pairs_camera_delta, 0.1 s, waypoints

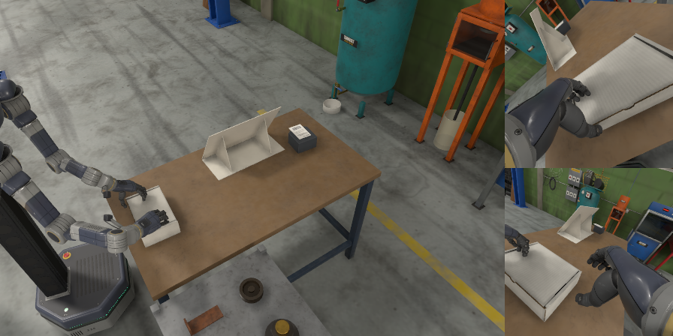R -401 224 1517, -1 30 95, 66 -71 23, 70, tips 15 5 124, 21 89 125, 4 89 125, -12 90 122, -27 90 109. L -544 156 1727, 8 75 66, -87 38 -31, 74, tips 15 -5 125, 21 -90 125, 4 -99 125, -13 -90 122, -27 -90 109. Base. Camera 2186, -4 -72 -69

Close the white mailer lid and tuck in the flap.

R: position x=+0 y=+0 z=-6 rotation rx=+0.0 ry=-0.1 rz=+0.0 grip=+1 thumb thumb_x=+0 thumb_y=+0 thumb_z=+0 index index_x=+0 index_y=+0 index_z=+0 middle middle_x=+0 middle_y=+0 middle_z=+0 ring ring_x=+0 ring_y=+0 ring_z=+0 little little_x=+0 little_y=+1 little_z=+0 | L: position x=-3 y=+4 z=+1 rotation rx=-0.3 ry=-0.7 rz=+0.9 grip=-17 thumb thumb_x=+1 thumb_y=-14 thumb_z=+0 index index_x=+0 index_y=+7 index_z=+1 middle middle_x=+0 middle_y=+7 middle_z=+1 ring ring_x=+0 ring_y=-1 ring_z=+0 little little_x=-1 little_y=-3 little_z=-1 | base forward=+0 left=-1 turn_left=+0.0
